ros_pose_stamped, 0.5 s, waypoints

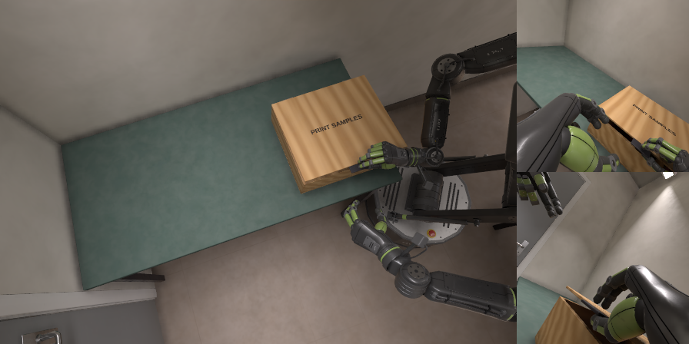R 467 237 159, 80 35 -49, 49 11 87, 14, tips 15 32 124, 24 62 125, 6 62 125, -10 40 66, -21 39 60. L 451 420 288, 4 -81 -58, -100 -5 1, 46, tips 15 -17 125, 24 -77 125, 6 -77 125, -10 -40 66, -21 -39 59. Base. Camera 648 696 1194, 13 -30 -95, -95 -32 -3
right_pose: {position: {x: 0.4674, y: 0.2373, z: 0.1589}, orientation: {x: 0.507, y: 0.699, z: 0.435, w: 0.254}}
right_gripper: {position: 0.0143}
right_thumb: {thumb_x: 0.0151, thumb_y: 0.0324, thumb_z: 0.1243}
right_index: {index_x: 0.0241, index_y: 0.0616, index_z: 0.1252}
right_middle: {middle_x: 0.0063, middle_y: 0.0618, middle_z: 0.1255}
right_ring: {ring_x: -0.0099, ring_y: 0.0403, ring_z: 0.0665}
right_little: {little_x: -0.0214, little_y: 0.0391, little_z: 0.0601}
left_pose: {position: {x: 0.4514, y: 0.4202, z: 0.2879}, orientation: {x: 0.647, y: -0.611, z: 0.329, w: 0.317}}
left_gripper: {position: 0.0456}
left_thumb: {thumb_x: 0.0147, thumb_y: -0.0165, thumb_z: 0.1245}
left_index: {index_x: 0.0237, index_y: -0.0771, index_z: 0.1253}
left_middle: {middle_x: 0.0060, middle_y: -0.0772, middle_z: 0.1254}
left_ring: {ring_x: -0.0095, ring_y: -0.0400, ring_z: 0.0656}
left_little: {little_x: -0.0209, little_y: -0.0387, little_z: 0.0592}
base: {forward: 0.0000, left: 0.0000, turn_left: 0.000}

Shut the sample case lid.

right_pose: {position: {x: 0.4666, y: 0.2384, z: 0.1441}, orientation: {x: 0.497, y: 0.705, z: 0.429, w: 0.267}}
right_gripper: {position: 0.0118}
right_thumb: {thumb_x: 0.0161, thumb_y: 0.0353, thumb_z: 0.1242}
right_index: {index_x: 0.0236, index_y: 0.0617, index_z: 0.1255}
right_ring: {ring_x: -0.0099, ring_y: 0.0405, ring_z: 0.0664}
right_little: {little_x: -0.0215, little_y: 0.0391, little_z: 0.0596}
left_pose: {position: {x: 0.4514, y: 0.4201, z: 0.2880}, orientation: {x: 0.647, y: -0.611, z: 0.329, w: 0.317}}
left_gripper: {position: 0.0455}
left_thumb: {thumb_x: 0.0146, thumb_y: -0.0168, thumb_z: 0.1245}
left_index: {index_x: 0.0237, index_y: -0.0772, index_z: 0.1253}
left_middle: {middle_x: 0.0061, middle_y: -0.0765, middle_z: 0.1255}
left_ring: {ring_x: -0.0096, ring_y: -0.0399, ring_z: 0.0657}
left_little: {little_x: -0.0215, little_y: -0.0395, little_z: 0.0586}
base: {forward: 0.0000, left: 0.0003, turn_left: 0.000}
